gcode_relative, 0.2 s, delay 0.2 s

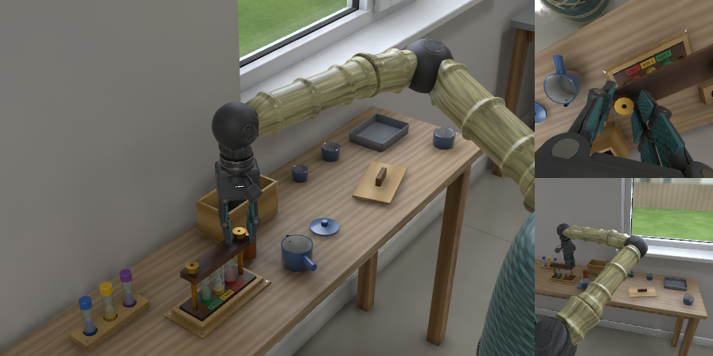R 705 -17 138, 0 0 -100, 75 66 0, 35. Camera 11 980 1001, 45 -72 -52, -85 -53 -1

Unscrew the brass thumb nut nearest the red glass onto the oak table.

G91 G1 X0.0 Y0.0 Z-0.4 A0.0 B0.0 C-22.4 S34.8
